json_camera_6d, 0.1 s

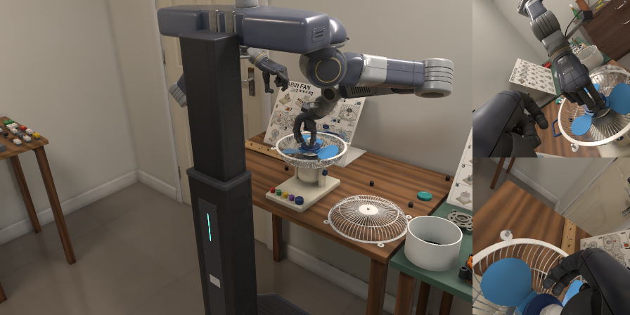R 244 -58 1505, 6 90 44, -59 -32 74, 39, tips 14 18 125, 23 72 125, 6 72 125, -10 40 66, -22 39 60. L 159 -243 1606, 27 93 23, -69 2 72, 25, tips 16 -19 107, 16 -75 108, 7 -43 74, -10 -40 66, -21 -39 59. Base. Camera 811, -6 -90 -44
{"right": {"position": [0.244, -0.058, 1.505], "rotation": [-0.807, 0.301, -0.507, -0.587, -0.321, 0.743], "gripper": 0.039, "thumb": [0.014, 0.018, 0.125], "index": [0.023, 0.072, 0.125], "middle": [0.006, 0.072, 0.125], "ring": [-0.010, 0.040, 0.066], "little": [-0.022, 0.039, 0.060]}, "left": {"position": [0.159, -0.243, 1.606], "rotation": [-0.667, 0.359, -0.653, -0.694, 0.021, 0.720], "gripper": 0.025, "thumb": [0.016, -0.019, 0.107], "index": [0.016, -0.075, 0.108], "middle": [0.007, -0.043, 0.074], "ring": [-0.010, -0.040, 0.066], "little": [-0.021, -0.039, 0.059]}, "base": [0.000, 0.000, 0.000]}

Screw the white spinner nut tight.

{"right": {"position": [0.254, -0.049, 1.481], "rotation": [-0.808, 0.300, -0.507, -0.586, -0.321, 0.744], "gripper": 0.029, "thumb": [0.017, 0.027, 0.124], "index": [0.023, 0.072, 0.125], "middle": [0.006, 0.072, 0.125], "ring": [-0.010, 0.041, 0.066], "little": [-0.021, 0.039, 0.059]}, "left": {"position": [0.158, -0.243, 1.608], "rotation": [-0.667, 0.358, -0.654, -0.694, 0.023, 0.720], "gripper": 0.025, "thumb": [0.016, -0.018, 0.107], "index": [0.017, -0.074, 0.108], "middle": [0.007, -0.044, 0.073], "ring": [-0.010, -0.040, 0.066], "little": [-0.022, -0.040, 0.059]}, "base": [0.000, 0.000, 0.000]}
